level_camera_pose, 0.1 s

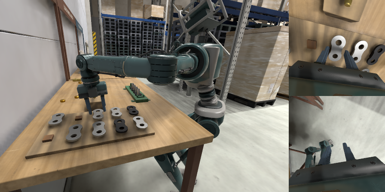R 311 142 1375, -1 100 0, 63 0 78, 38. L -199 261 529, 10 99 5, 94 -11 34, 48. Base. Camera 307, 1 33 94, 100 -4 0
R578535594499600500563500578038 L450565382510599505594489534048 B500500500

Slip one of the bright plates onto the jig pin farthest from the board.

L450568382510599505594489534048
